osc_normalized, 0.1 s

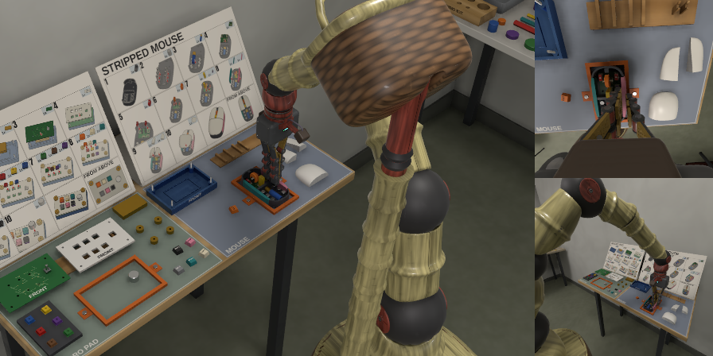R 595 -111 40, -1 -2 -100, 16 -99 1, 7. Base. Camera -541 790 1327, 59 -46 -67, -57 -82 6

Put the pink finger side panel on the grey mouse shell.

[0.000, 0.000, 0.000, 0.000, 0.000, 0.000, 1.00, 0.000, 0.000, 0.000]
